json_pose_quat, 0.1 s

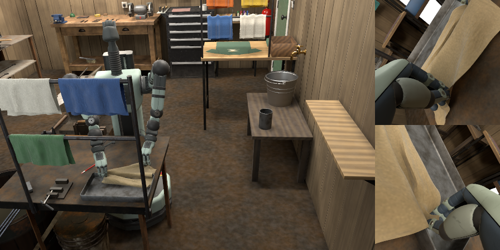R 573 -45 757, -1 0 -100, 97 23 -1, 0, tips 11 36 103, 14 47 106, 2 45 105, -10 39 102. L 508 152 759, 10 -4 -99, -93 35 -11, 0, tips 15 -40 104, 18 -46 106, 5 -36 104, -10 -38 102. Base. Camera 1912 309 1724, -88 4 -47, 7 100 -4
{"right": {"position": [0.573, -0.045, 0.757], "rotation": [0.001, -0.621, -0.784, 0.003], "gripper": 0.000, "thumb": [0.011, 0.036, 0.103], "index": [0.014, 0.047, 0.106], "middle": [0.002, 0.045, 0.105], "ring": [-0.010, 0.039, 0.102]}, "left": {"position": [0.508, 0.152, 0.759], "rotation": [0.031, -0.569, 0.821, -0.047], "gripper": 0.000, "thumb": [0.015, -0.040, 0.104], "index": [0.018, -0.046, 0.106], "middle": [0.005, -0.036, 0.104], "ring": [-0.010, -0.038, 0.102]}, "base": [0.000, 0.000, 0.000]}

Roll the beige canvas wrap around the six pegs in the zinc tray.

{"right": {"position": [0.574, -0.045, 0.757], "rotation": [0.002, -0.621, -0.784, 0.004], "thumb": [0.013, 0.035, 0.103], "index": [0.017, 0.045, 0.104], "middle": [0.004, 0.047, 0.105], "ring": [-0.010, 0.048, 0.102]}, "left": {"thumb": [0.017, -0.066, 0.090], "index": [0.016, -0.025, 0.097], "middle": [0.004, -0.030, 0.100]}}
